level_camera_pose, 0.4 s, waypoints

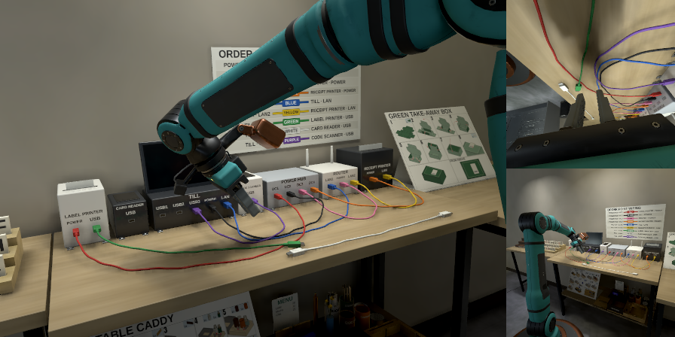R -17 239 795, 52 82 25, -42 -1 91, 22. Camera 330, -1 19 98, 100 5 0
R496560449552582525458499591022

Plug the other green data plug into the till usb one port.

R514564448557582503494500600022
